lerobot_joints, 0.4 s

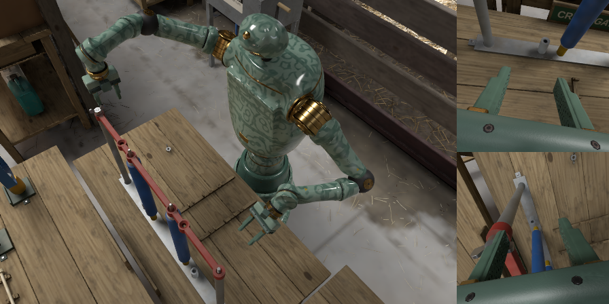R joints 125 37 -104 69 154 -126 -10, 560 -285 516, -1 -1 -100, -100 7 1, 61. L joints -23 43 6 135 35 -58 -138, 407 332 226, 78 -7 -62, -10 -100 0, 54. Torso joints 329. Base. Camera 779 697 1443, -36 -46 -81, -79 61 1
{"right_j1.pos": 124.6, "right_j2.pos": 36.7, "right_j3.pos": -104.1, "right_j4.pos": 69.0, "right_j5.pos": 153.5, "right_j6.pos": -126.0, "right_j7.pos": -10.3, "right_grip.pos": 56, "left_j1.pos": -23.1, "left_j2.pos": 43.0, "left_j3.pos": 5.9, "left_j4.pos": 135.2, "left_j5.pos": 34.5, "left_j6.pos": -58.0, "left_j7.pos": -137.9, "left_grip.pos": 49, "t1.pos": 328.6, "forward.pos": 0.0, "left.pos": 0.0, "turn_left.pos": 0.0}

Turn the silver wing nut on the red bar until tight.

{"right_j1.pos": 123.4, "right_j2.pos": 31.4, "right_j3.pos": -103.7, "right_j4.pos": 65.1, "right_j5.pos": 154.0, "right_j6.pos": -125.3, "right_j7.pos": -9.5, "right_grip.pos": 55, "left_j1.pos": -23.1, "left_j2.pos": 43.0, "left_j3.pos": 5.9, "left_j4.pos": 135.1, "left_j5.pos": 34.6, "left_j6.pos": -58.0, "left_j7.pos": -137.9, "left_grip.pos": 49, "t1.pos": 328.6, "forward.pos": -0.2, "left.pos": 0.0, "turn_left.pos": 0.0}
